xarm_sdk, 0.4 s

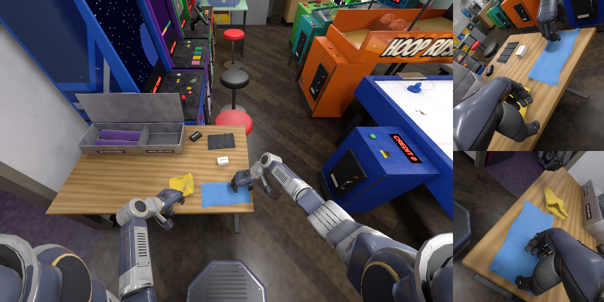R 486 -83 37, 0 -7 -100, -4 100 -7, 50, tips 15 15 125, 21 79 125, 4 79 125, -13 79 122, -27 82 109. L 373 211 103, 0 -1 -100, -87 49 0, 35, tips 15 -22 124, 21 -72 125, 4 -72 125, -13 -72 121, -27 -74 109. Base. Head 0 52. Camera 109 0 834, 61 0 -79, 0 -100 0
right.set_servo_cartesian([485.7, -82.8, 36.6, -175.9, -0.1, -177.8])
right.set_gripper_position(439)
right.move_thumb(14.9, 14.5, 124.6)
right.move_index(20.8, 79.1, 125.5)
right.move_middle(3.9, 79.2, 125.0)
right.move_ring(-12.8, 79.2, 122.0)
right.move_little(-27.3, 81.5, 108.8)
left.set_servo_cartesian([373.3, 211.3, 103.0, -179.9, -0.4, -119.4])
left.set_gripper_position(314)
left.move_thumb(14.8, -21.7, 124.1)
left.move_index(20.9, -72.0, 125.4)
left.move_middle(3.8, -72.3, 124.9)
left.move_ring(-12.8, -72.0, 121.5)
left.move_little(-27.4, -74.2, 109.3)
base.move(0.0, 0.0, 0.0)
head.move(0.0, 52.0)

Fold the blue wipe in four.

right.set_servo_cartesian([485.5, -83.3, 30.3, -175.9, 0.0, -177.9])
right.set_gripper_position(441)
right.move_thumb(15.0, 14.3, 124.6)
right.move_index(20.8, 79.7, 125.4)
right.move_ring(-12.7, 78.6, 122.0)
right.move_little(-27.2, 81.7, 108.8)
left.set_servo_cartesian([372.3, 215.3, 102.5, -180.0, -0.3, -119.7])
left.set_gripper_position(317)
left.move_thumb(14.9, -21.3, 124.1)
left.move_index(20.9, -72.2, 125.4)
left.move_middle(3.8, -72.4, 124.9)
left.move_ring(-12.7, -72.1, 121.4)
left.move_little(-27.3, -74.4, 109.3)
